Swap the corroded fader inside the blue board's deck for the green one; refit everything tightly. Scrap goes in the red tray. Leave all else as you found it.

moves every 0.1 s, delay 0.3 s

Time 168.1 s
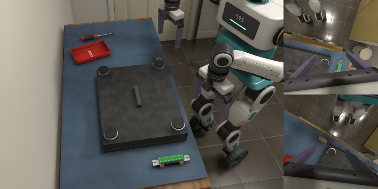C548 R532703523500600500553500415128e527647597 L563706418500600500553500415128e635656410

hold
B504500495
B514500481
B527499462
R497502500 L496501500 B537498447
B543498439
L499500501 B545498438
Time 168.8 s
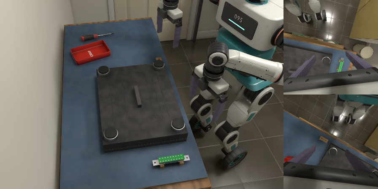C548 R527702526500600500548500412128e525647600 L552706419500600500548500412128e623656408

R501499501 B541498444
B532498456
B519499472
R502499499 L503499500 B506500487
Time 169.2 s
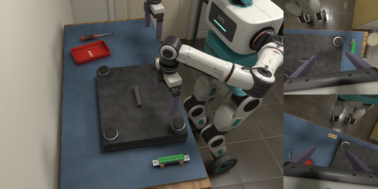C548 R509703538500600500531500405128e521647612 L514707429500600500531500405128e583656405

B499500486
B498500471
B500500453
L498500502 B501500442
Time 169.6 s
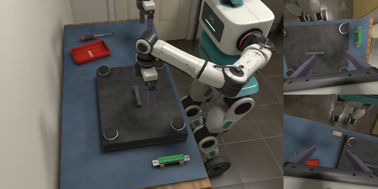C548 R505702544500600500525500403128e522647617 L503706435500600500525500403128e570656406

R500500501 B501500441
B500500448
B500500462
B500500480
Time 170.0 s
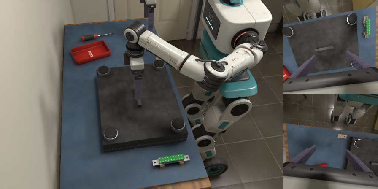C548 R509703561500600500509500400128e538647630 L490706454500600500509500400128e551656415

hold
R499500498 L501500498
R500500499
L500500500
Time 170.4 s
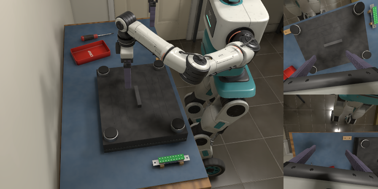C548 R512703569500600500502500400128e546647636 L485706463500600500502500400128e543656420

hold
hold
hold
R501502495500510500460 L496504487500496500460
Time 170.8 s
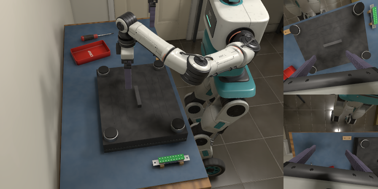C548 R512703569500600500502500400128e545647635 L485706463500600500502500400128e544656419

R502504490500523500460 L492509473500492500460
R502506483500537500460 L488513460500489500460
R503508477500548500500e493489484 L486515453500487500500
R504510475500553500464e493487482 L485516449500486500500
R504509475500555500500e494487481 L485516449500486500475
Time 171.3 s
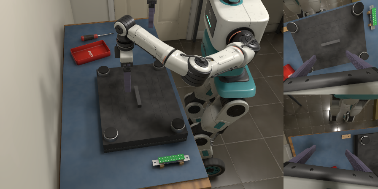C548 R513704566500600500479500402128e544645633 L483709455500600500510500400128e546658416

R504509476500555500500e494488481 L485516449499486501500
R504509476499555500500e495488480 L485516450499486501500
R504509475499555500500e496487479 L484516449499486501500
R504509475500555500500 L485516451499487500500
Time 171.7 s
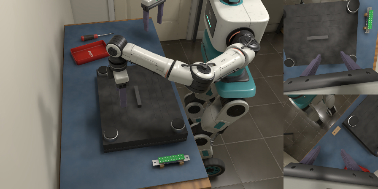C548 R514708555500600501415500447086e541640624 L476716433501600501531501405084e547662414

R504509476500555500500 L487513461499489500500
R504510476500555501500 L491509472499492501500
R504509476499555501500e500485474 L495504485499496501500
R504509475499555501500e502484472 L497501494
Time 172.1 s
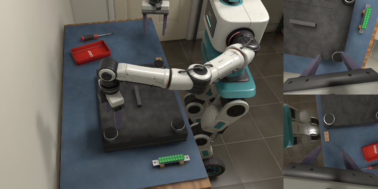C548 R516712544501600501403500526084e539634613 L470723412501600501549500413084e543665418

R504509475500555500500e502486471
R504509476500555500500e503487470
R503509476500555500500e505487469
R504509476500555500500
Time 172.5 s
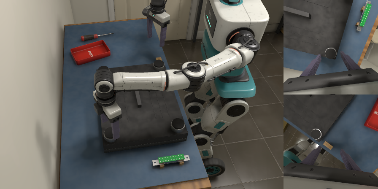C548 R518716534500600500454500589084e539628601 L468724406500600500554500416084e541665420

R504509475500555501500
R504509475500554501500
R504509477499553500500
R503508479499549500500
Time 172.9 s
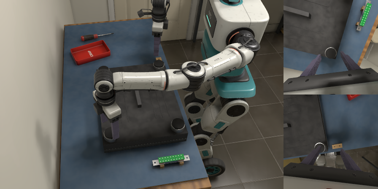C548 R519720523500600501534499594084e541623586 L468724406500600500554500416084e541665420

R502506484500536500500
R502504490500522500500
R501501495500510500500
R500500499500504500500
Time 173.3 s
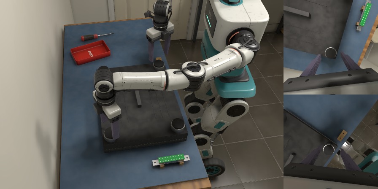C548 R521724513500600500589500546084e545620573 L468724406500600500554500416084e541665420

hold
hold
hold
hold
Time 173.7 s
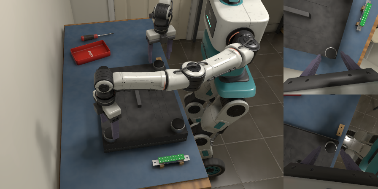C548 R521724511500600500595500532084e546620572 L468724406500600500554500416084e541665420

hold
R500505500500510500500 L501512500500506500500
R500510500500521501500 L501523500500511500500
R500515499500523501500 L501527499500508500500
R500519499500519500500 L500523499
R500521500500511500500 L500514500
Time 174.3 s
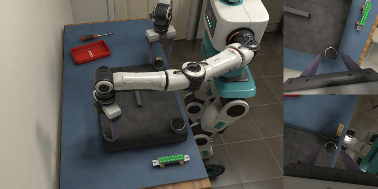C548 R521726512500600500598500522084e547620570 L468728406500600500549500413084e542667419

R500518500500504500464 L500505501500500500464
R500511500
hold
hold
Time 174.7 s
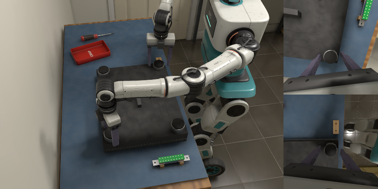C548 R521734511500600500600500499084e547622565 L468736406500600500544500410084e543670418

hold
hold
hold
hold
